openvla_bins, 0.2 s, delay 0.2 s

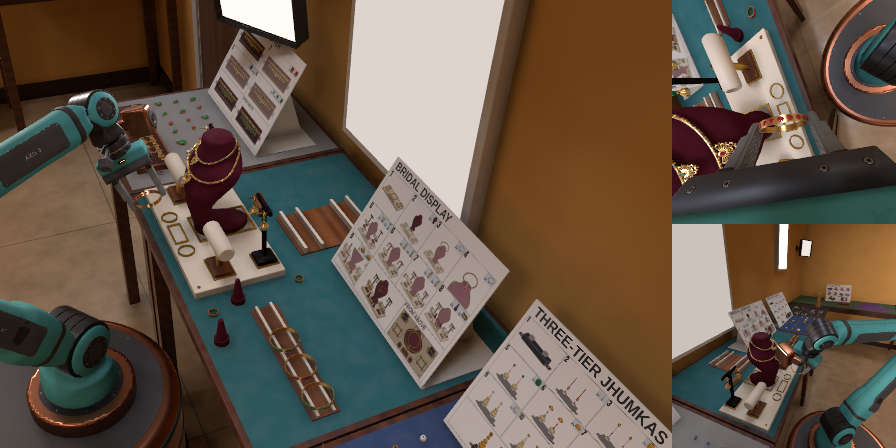R -427 -60 1649, 39 79 47, -90 44 0, 63. Camera 1125, 6 -80 -60

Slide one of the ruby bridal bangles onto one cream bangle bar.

125 121 141 114 135 119 123
